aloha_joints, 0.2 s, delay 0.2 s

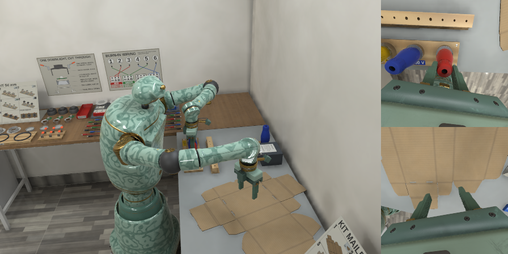R joints 124 37 -108 62 -110 112 -61, 639 -320 181, 1 1 -100, 73 -68 0, 66. L joints 116 23 -87 130 138 -108 -34, 341 54 139, 0 1 -100, 7 -100 -1, 34. Torso joints 209. Base. Camera 655 -1305 1045, -20 85 -49, 98 20 -6
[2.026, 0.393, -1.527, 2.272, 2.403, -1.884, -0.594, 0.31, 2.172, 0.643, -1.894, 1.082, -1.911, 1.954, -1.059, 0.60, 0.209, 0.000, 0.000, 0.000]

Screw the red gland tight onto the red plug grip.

[1.846, 0.373, -1.364, 2.272, 2.472, -2.136, -1.331, 0.00, 2.174, 0.645, -1.894, 1.084, -1.911, 1.955, -1.059, 0.60, 0.209, 0.000, 0.000, 0.000]
